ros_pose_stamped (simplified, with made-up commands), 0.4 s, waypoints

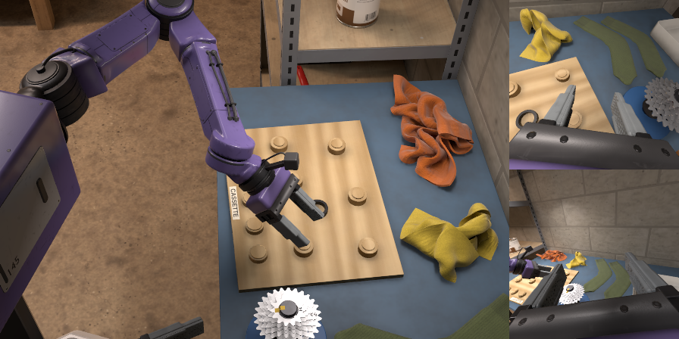R 505 -168 356, 73 68 -7, 69 -72 9, 94. L 554 225 139, 76 -14 -64, -18 -98 0, 58. Base. Camera 673 -536 1210, -18 62 -76, 96 28 0
right_pose: {position: {x: 0.5050, y: -0.1678, z: 0.3556}, orientation: {x: -0.666, y: -0.301, z: -0.646, w: 0.221}}
right_gripper: {position: 0.0940}
left_pose: {position: {x: 0.5540, y: 0.2246, z: 0.1390}, orientation: {x: 0.901, y: -0.084, z: 0.424, w: 0.038}}
left_gripper: {position: 0.0579}
base: {forward: 0.0000, left: 0.0000, turn_left: 0.000}

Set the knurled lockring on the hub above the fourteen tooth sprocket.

right_pose: {position: {x: 0.5051, y: -0.1678, z: 0.3556}, orientation: {x: -0.666, y: -0.300, z: -0.646, w: 0.221}}
left_pose: {position: {x: 0.5490, y: 0.3532, z: 0.0873}, orientation: {x: 0.902, y: 0.079, z: 0.424, w: -0.037}}
base: {forward: 0.0001, left: 0.0000, turn_left: 0.000}
